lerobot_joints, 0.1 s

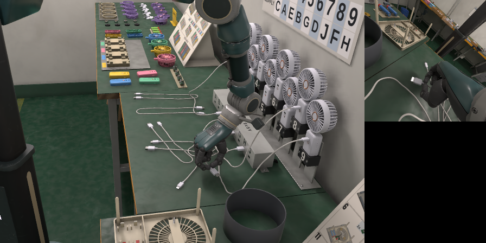R joints 21 81 -92 70 -50 61 15, 97 -516 826, -9 -3 -100, -60 80 3, 0, tips 18 38 106, 20 52 108, 6 43 70, -10 41 62, -21 40 56. Torso joints 878. Base. Camera -738 -602 1470, 85 17 -51, 22 -97 4
{"j1.pos": 20.9, "j2.pos": 81.2, "j3.pos": -91.6, "j4.pos": 70.0, "j5.pos": -49.5, "j6.pos": 60.5, "j7.pos": 15.2, "grip.pos": 0, "thumb_x.pos": 17.6, "thumb_y.pos": 37.8, "thumb_z.pos": 106.4, "index_x.pos": 19.6, "index_y.pos": 51.7, "index_z.pos": 108.0, "middle_x.pos": 6.3, "middle_y.pos": 43.2, "middle_z.pos": 70.3, "ring_x.pos": -9.9, "ring_y.pos": 40.9, "ring_z.pos": 62.3, "little_x.pos": -21.1, "little_y.pos": 40.1, "little_z.pos": 56.2, "t1.pos": 878.0, "forward.pos": 0.0, "left.pos": 0.0, "turn_left.pos": 0.0}

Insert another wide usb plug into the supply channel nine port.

{"j1.pos": 25.7, "j2.pos": 79.4, "j3.pos": -91.5, "j4.pos": 71.3, "j5.pos": -66.4, "j6.pos": 64.6, "j7.pos": 13.1, "grip.pos": 0, "thumb_x.pos": 18.2, "thumb_y.pos": 41.8, "thumb_z.pos": 104.0, "index_x.pos": 19.8, "index_y.pos": 48.0, "index_z.pos": 105.5, "middle_x.pos": 6.2, "middle_y.pos": 43.2, "middle_z.pos": 70.8, "ring_x.pos": -9.9, "ring_y.pos": 41.0, "ring_z.pos": 62.8, "little_x.pos": -20.7, "little_y.pos": 40.2, "little_z.pos": 56.2, "t1.pos": 878.0, "forward.pos": 0.1, "left.pos": 0.0, "turn_left.pos": 0.0}
